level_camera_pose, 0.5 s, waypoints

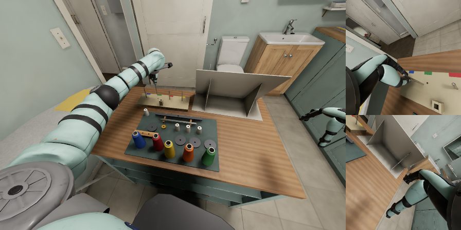R 424 325 207, 0 100 0, 21 0 98, 81, tips 13 -10 103, 18 89 104, 3 90 105. L -135 396 633, 0 100 -1, 56 0 -83, 0, tips 12 -31 104, 13 -47 106, 5 -37 61. Base. Camera 558, -4 74 67, 100 5 0
R606581302500600500521500598081t500500500i500500500m500500500 L466599408500600499556500417000t500500500i500500500m500500500 B500500500

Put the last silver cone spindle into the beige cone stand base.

L466608410500600500560500420000t500499500i500501500m500500499
